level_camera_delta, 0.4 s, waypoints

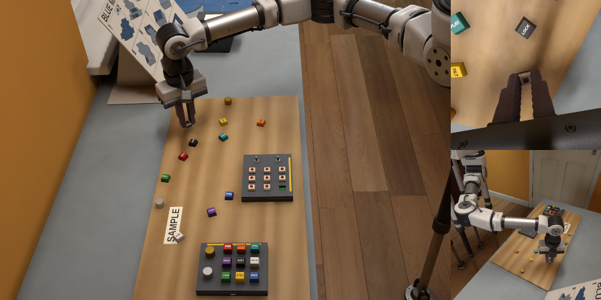R -170 838 1039, 0 100 0, -89 0 -46, 14. Base. Camera 885, -6 67 74, 100 9 0

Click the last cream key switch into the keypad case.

R606476385499530499486 B500500500
